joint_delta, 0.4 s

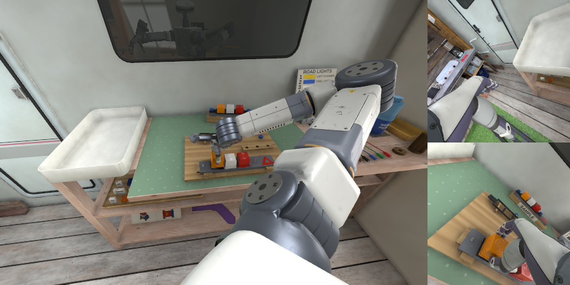R joints 43 113 -66 135 45 -62 98, 341 -504 82, 1 0 -100, 63 -78 0, 42, tips 15 18 124, 24 74 125, 7 75 125, -10 43 56, -22 42 51. L joints 89 14 -68 86 53 -97 62, 625 2 258, 0 0 -100, -100 0 0, 96, tips 15 12 123, 21 -106 124, 4 -106 125, -13 -107 122, -28 -104 102. Torso joints 650. Base. Head -59 39. Camera 95 -74 553, 40 -67 -63, -86 -52 0

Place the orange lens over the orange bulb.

R495492489496483504511485t501514497i499492499m500492498r500499501l501500500 B500500500
